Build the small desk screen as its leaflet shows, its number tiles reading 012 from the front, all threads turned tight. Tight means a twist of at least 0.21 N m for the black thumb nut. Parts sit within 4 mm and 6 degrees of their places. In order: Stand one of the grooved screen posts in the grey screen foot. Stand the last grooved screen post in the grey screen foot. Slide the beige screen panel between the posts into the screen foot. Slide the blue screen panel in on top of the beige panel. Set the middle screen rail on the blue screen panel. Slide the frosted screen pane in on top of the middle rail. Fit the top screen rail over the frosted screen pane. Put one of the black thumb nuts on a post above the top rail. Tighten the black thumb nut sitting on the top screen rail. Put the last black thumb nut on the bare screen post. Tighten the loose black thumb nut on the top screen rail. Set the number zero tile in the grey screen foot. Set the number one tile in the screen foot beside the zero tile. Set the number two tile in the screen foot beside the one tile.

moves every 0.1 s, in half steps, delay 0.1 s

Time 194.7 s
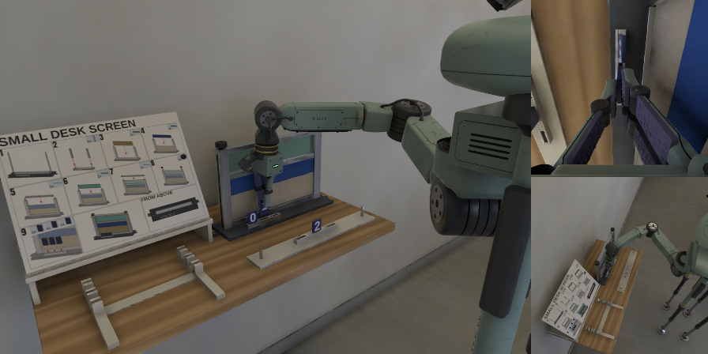C521 R496612493495600506441492580004e589556486

hold
hold
hold
R500502500
R500504500
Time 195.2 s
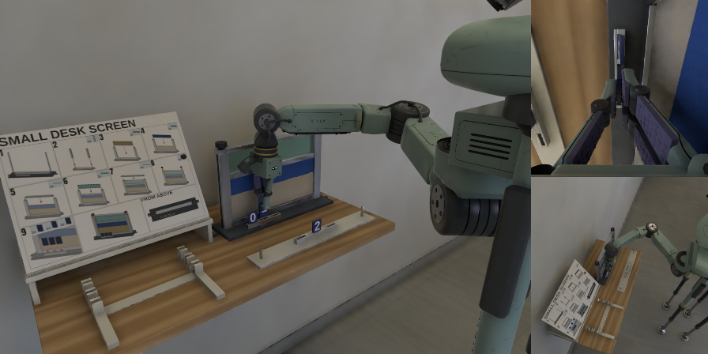C521 R495613493495600505441493580004e588557487

R500506500499502498500
R500508500
R500510500
R500510500
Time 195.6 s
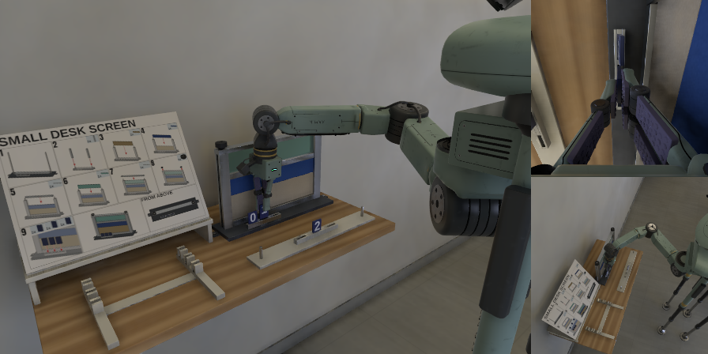C521 R495615493496600505441494581004e588557487

R500510500
R500510500
R500510500
R500510500
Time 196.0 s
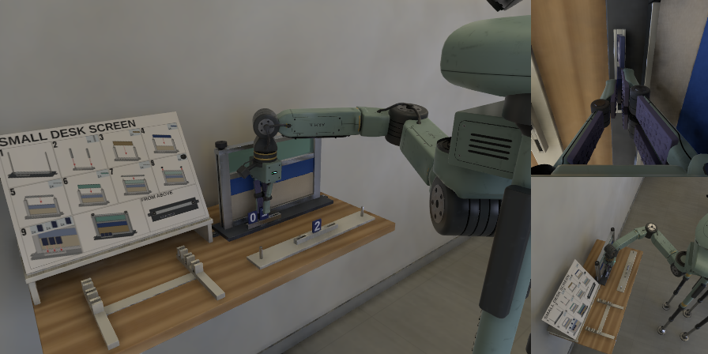C521 R495617493496600505441493581004e588558487

R500510500
hold
hold
hold
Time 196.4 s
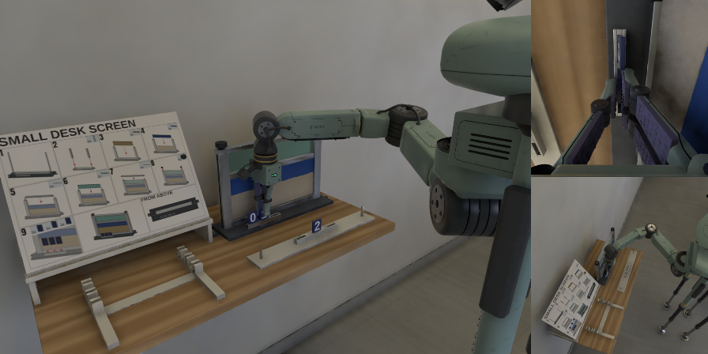C521 R495618493496600505441493581004e588559487

R500500500500500500515
hold
hold
hold
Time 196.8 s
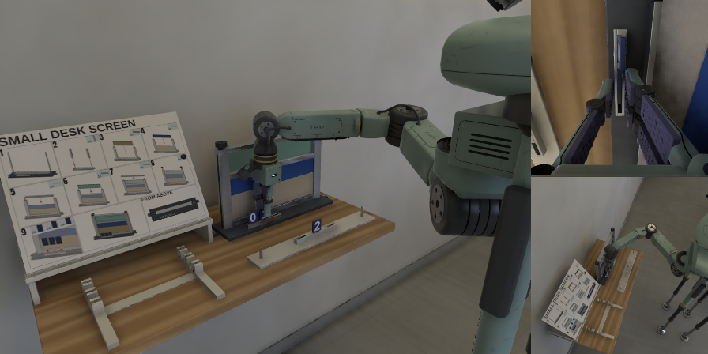C521 R495618493496600505441493581017e588559487

hold
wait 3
R502492499
R501482497
R504468494
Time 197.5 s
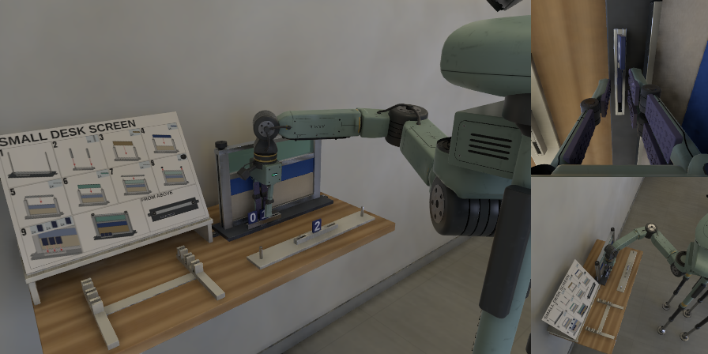C521 R495617493496600505441493581021e588559487

R508458487503500501506
R519452475505500503500
R534452463505498503500
R558466453e560486491
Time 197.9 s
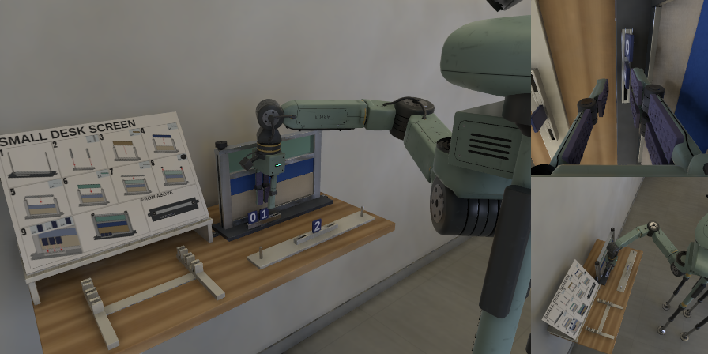C521 R498609489495600508441491580027e591554486

R577484447
R592500453495500497500
R598510459489500493500
R590514466487500492500
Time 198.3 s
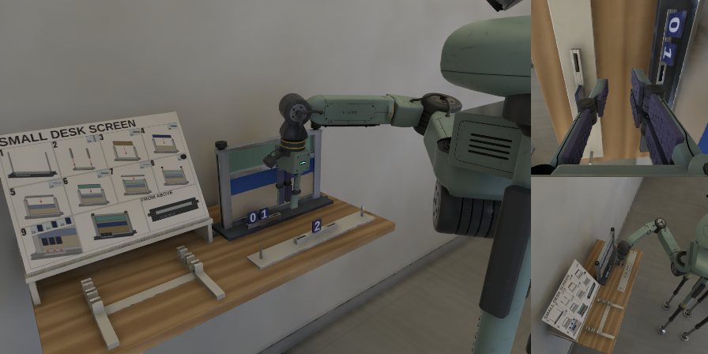C521 R515606480495600507441491580027e606552484

R579514472489500491500
R555510482492500494500
R536508488494500496500
R515504495
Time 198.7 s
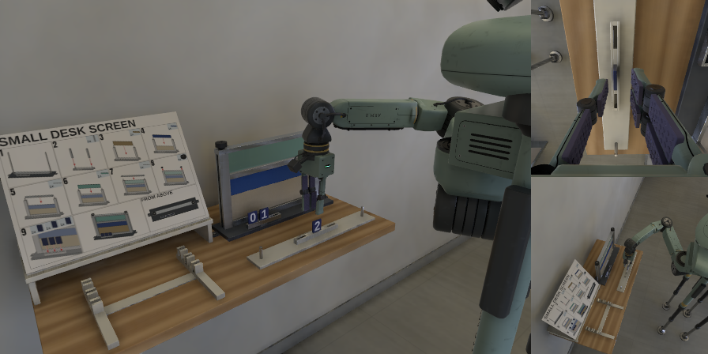C521 R529608475499600501441499580027e619554480

hold
hold
R500506500
R503514501500500500492
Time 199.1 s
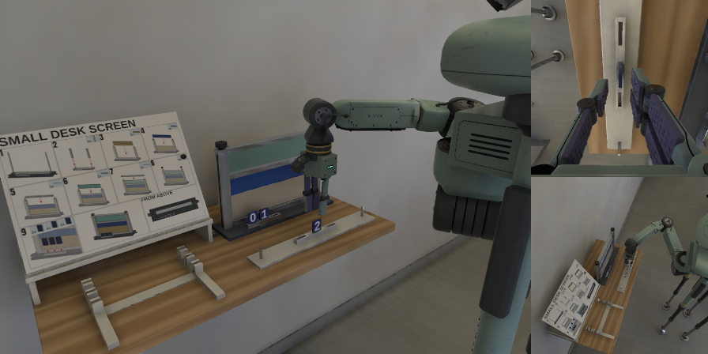C521 R530608474500600500441500580027e620555480

R503526501
R501534504
R501538504
R501538502
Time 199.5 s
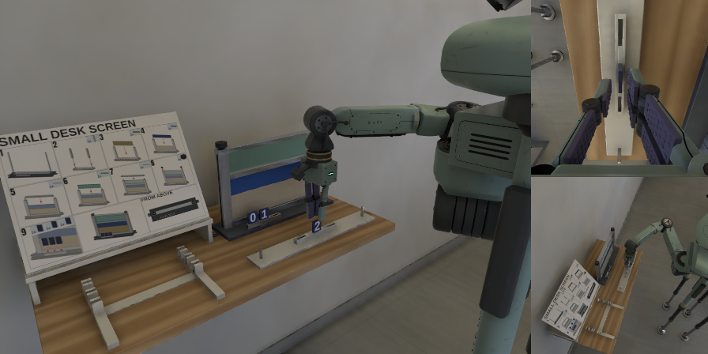C521 R531614475500600500441500580019e621557480

R500528500
R500518500
hold
hold
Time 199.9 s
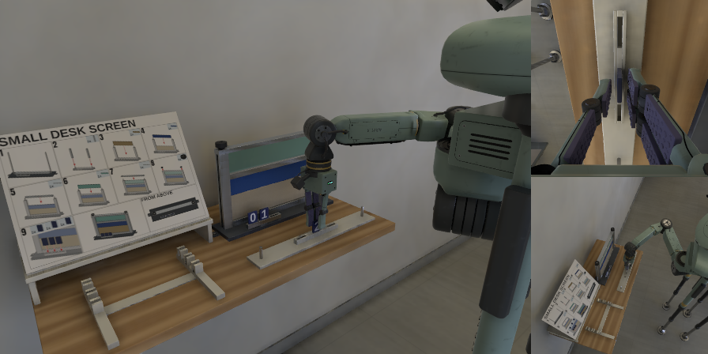C521 R531619475500600500441500580019e621560480

hold
R500500500500500500481
hold
hold
hold
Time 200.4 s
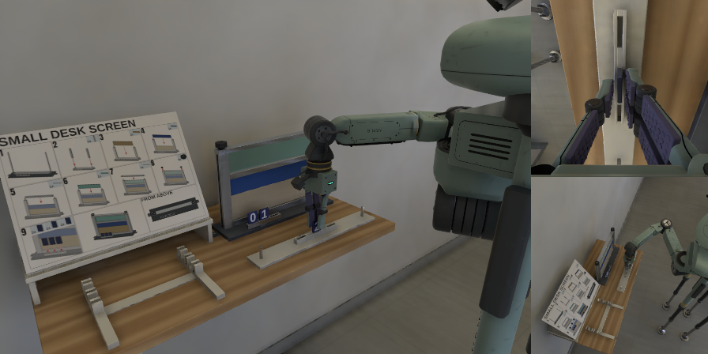C521 R531619475500600500441500580010e621560480

hold
hold
hold
hold
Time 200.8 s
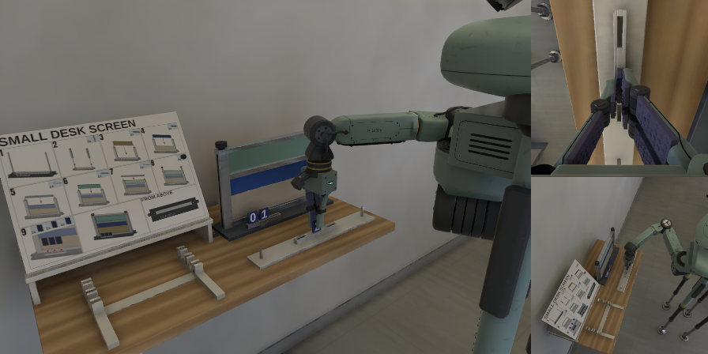C521 R531619475500600500441500580004e621560480

R500494500
R500486500
R500472500
R498456501
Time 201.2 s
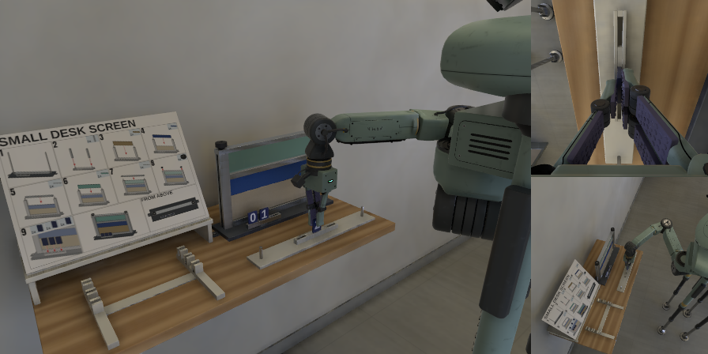C521 R531617475500600500441500580004e621559480

R491446505
R480444515503500501500
R461454528506500504500
R442470540511500507500
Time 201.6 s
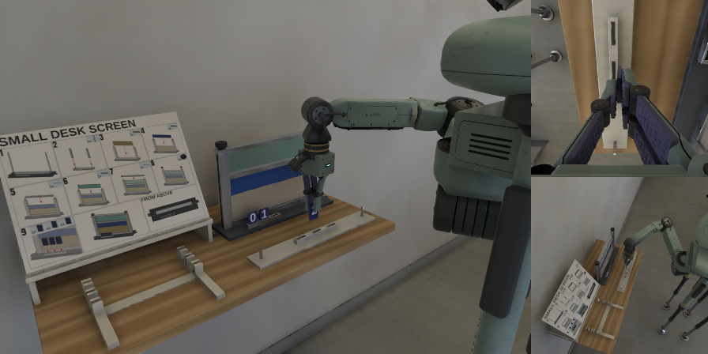C521 R528606477499600501441498580004e619554480

R428486549511500507500
R427500554511502507500
R434510556508502506500
R443518557506500504500
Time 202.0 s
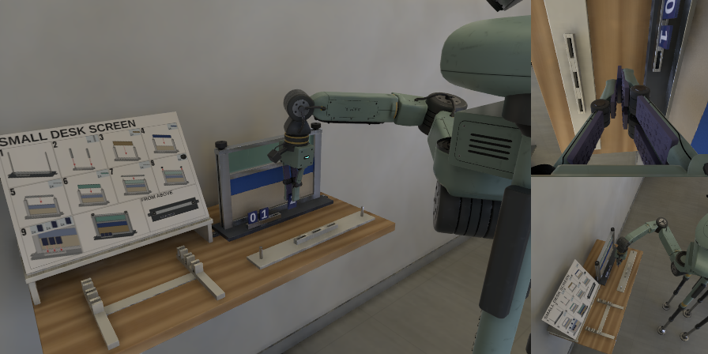C521 R514604487495600508441491581004e608552483

R454524551503500501500
R466530543499500498500
R477532531497500499500
R487530519497500499500
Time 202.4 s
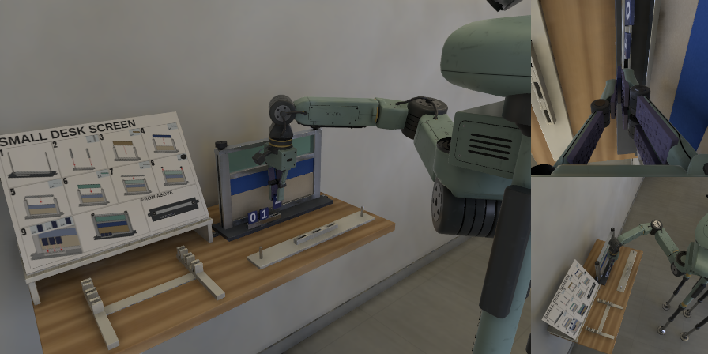C521 R505609497495600508441491580004e598554485

R493522511497500499500
R497514505
R498508501
R500504500
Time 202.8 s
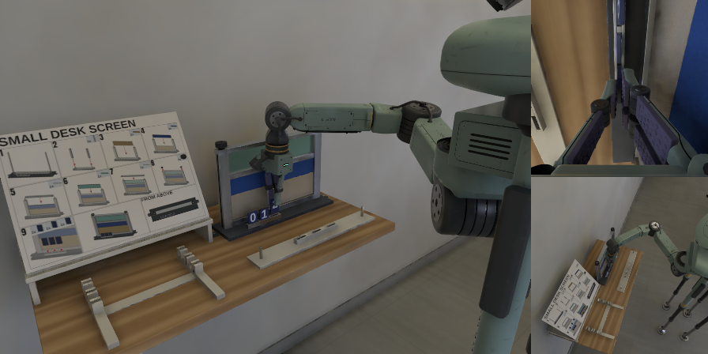C521 R503613499496600506441493581004e596557486

hold
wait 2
R500502500
R500504500497498499500
R498506501
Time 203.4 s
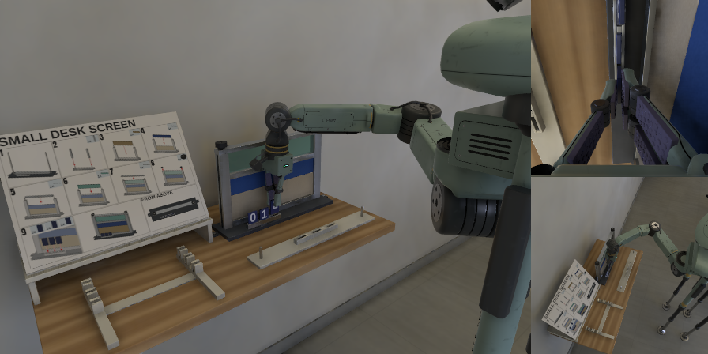C521 R503614499496600506441493581004e596557486

R498508501
R500510500
R500510500
R500510500
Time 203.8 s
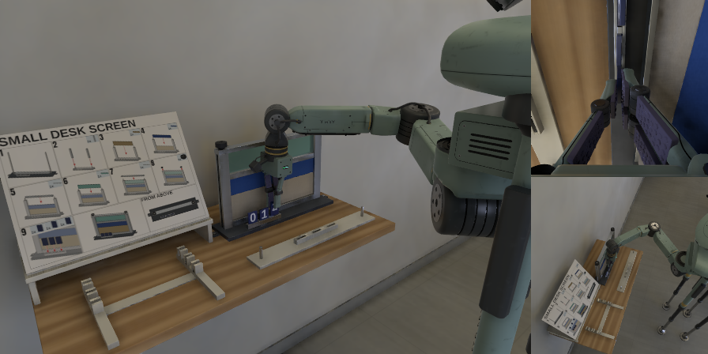C521 R503615499497600505441494580004e595558487

R500510500
R500510500
R500510500
R500508500
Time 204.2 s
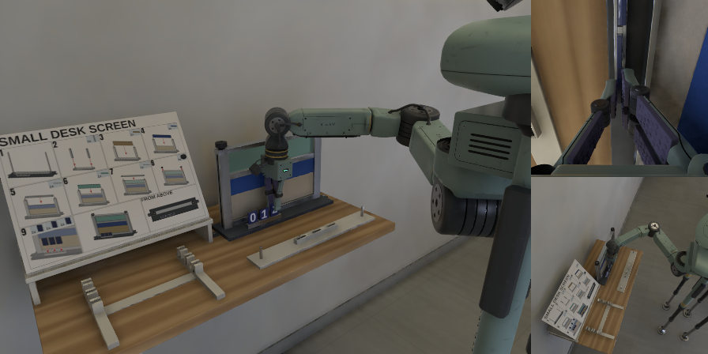C521 R503617499496600505441494580004e595559487

hold
hold
hold
R500500500500500500515
hold
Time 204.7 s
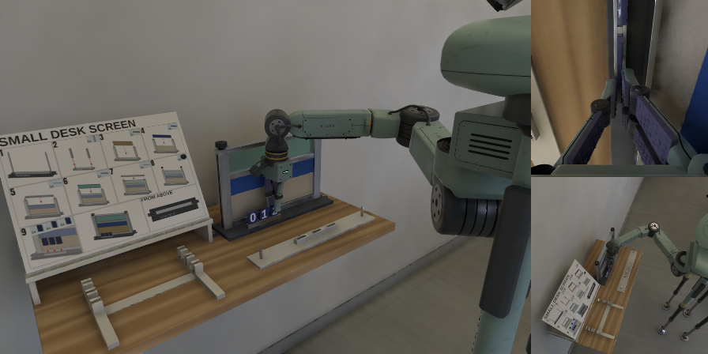C521 R503618499496600505441494580004e595560487

hold
hold
hold
hold
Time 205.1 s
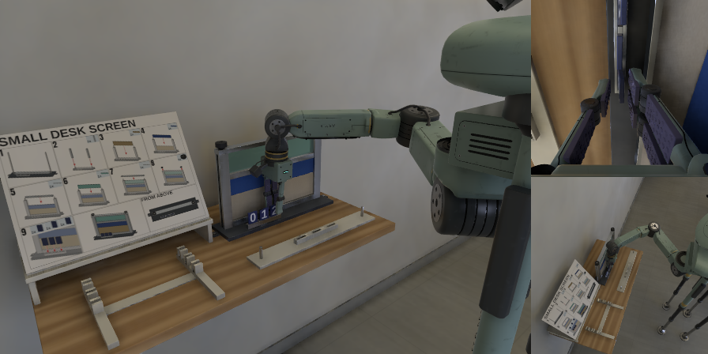C521 R503618499496600505441494580021e595560487

hold
hold
R500492500
R501482497
R504468494
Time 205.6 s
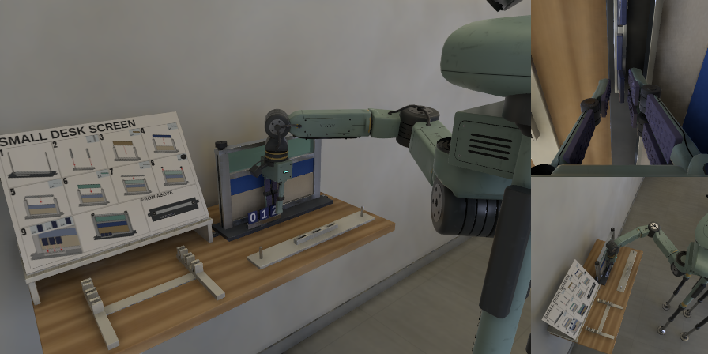C521 R503618499496600505441494580021e595559487

R508456487501500502540
R519448475503500503540
R531444460508500504540e540476489
R541446446508500504540
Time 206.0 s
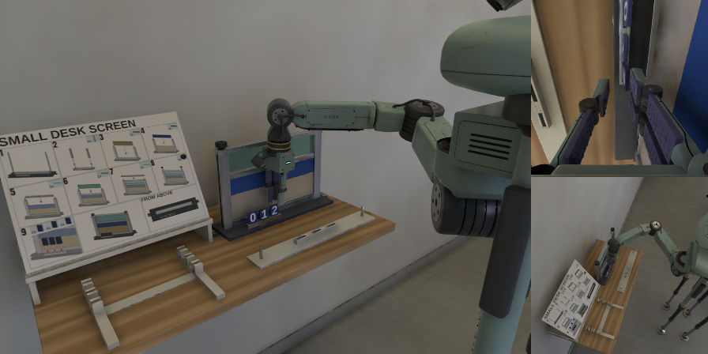C521 R505609496495600506441492580027e598555486

R549448437506500504540
R558446432506500504540
R560442434503500503540
R556446439503500501540
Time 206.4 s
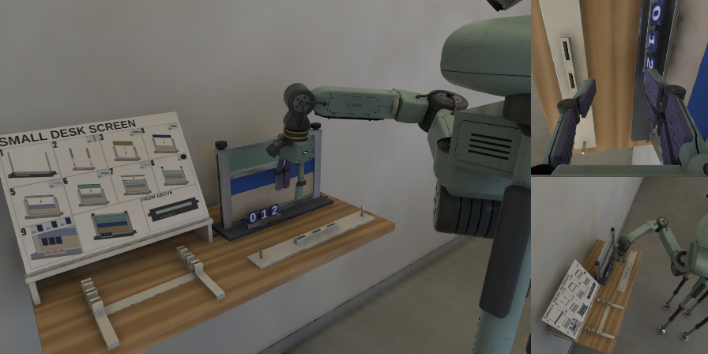C521 R515598484491599512441485580061e610550482

R544454449500500500540
R530468465500500500540
R520480479500500500533
R509492491
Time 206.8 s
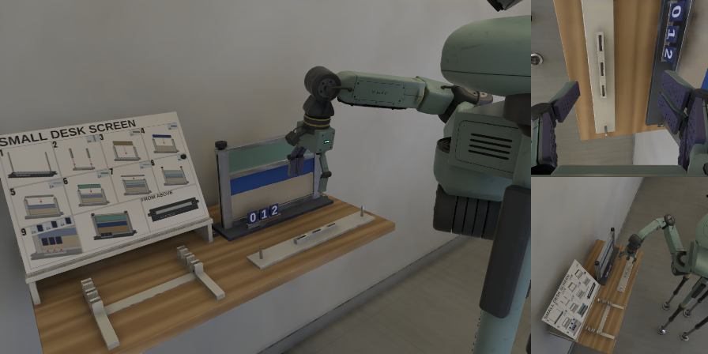C521 R525588473490598514442482579096e619545477

R503498497
hold
hold
hold
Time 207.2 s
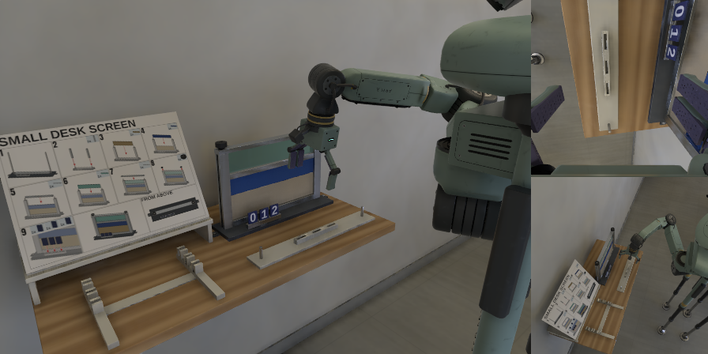C521 R526587472490598514442482579120e620544476

hold
hold
hold
hold
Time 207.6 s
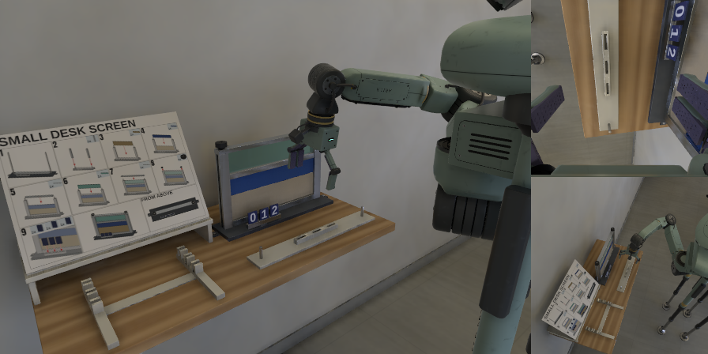C521 R526587472490598514441483579120e620544476

hold
hold
hold
hold
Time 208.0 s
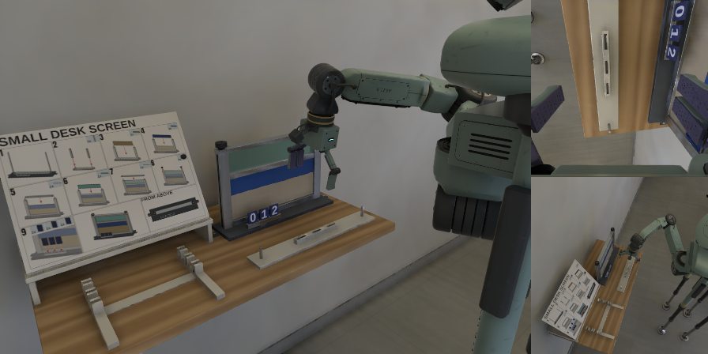C521 R526587472490598514441483579120e620544476

done
